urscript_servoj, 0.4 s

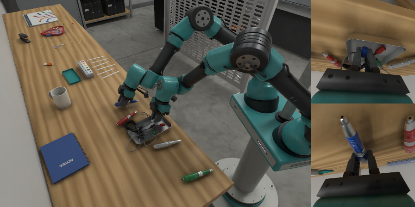R joints -2 49 94 -65 17 52, 800 -224 36, 49 5 -87, -8 100 1, 23. L joints -32 54 103 -60 38 105, 642 -75 31, 30 13 -95, -40 92 0, 13. Camera 759 630 783, -12 -73 -67, -98 18 -1
servoj([-0.0316, 0.8529, 1.6362, -1.1397, 0.2999, 0.9090]) # right
rq_move(192) # right
servoj([-0.5524, 0.9423, 1.7930, -1.0390, 0.6685, 1.8279]) # left
rq_move(219) # left

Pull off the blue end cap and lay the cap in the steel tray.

servoj([-0.0176, 0.8669, 1.6516, -1.2577, 0.2861, 1.0183]) # right
rq_move(255) # right
servoj([-0.5498, 0.9433, 1.7940, -1.0404, 0.6656, 1.8280]) # left
rq_move(255) # left
